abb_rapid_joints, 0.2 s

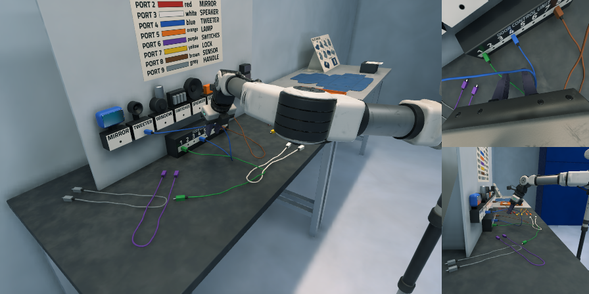R joints -31 99 94 91 -88 -60 -22, 861 -199 113, 37 -29 -88, -63 -77 -1, 26. Torso joints 644. Base. Camera 572 600 497, 27 -84 -47, -96 -29 -4
MoveAbsJ [-31.2,99.3,94.0,90.6,-88.5,-60.1,-22.4], vmax, fine, tool0;
g_MoveTo 25.9;
Set_torso [644.3];
Set_base [0.0,0.0,0.0];

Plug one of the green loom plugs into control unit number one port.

MoveAbsJ [-32.6,97.5,92.2,98.3,-91.4,-59.7,-12.1], vmax, fine, tool0;
g_MoveTo 26.8;
Set_torso [645.5];
Set_base [0.0,-0.1,0.0];
